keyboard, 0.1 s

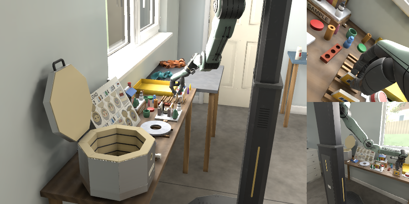R 167 779 2095, 0 100 0, -97 0 25, 5, tips 20 42 149, 30 67 150, 9 65 150, -13 48 80. Base. Camera 846, 0 38 93, 100 -1 0

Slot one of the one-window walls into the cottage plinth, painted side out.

> x5 thumb 0 5 -2 index -1 -2 -1 middle 0 -1 -1 ring 0 -1 -1
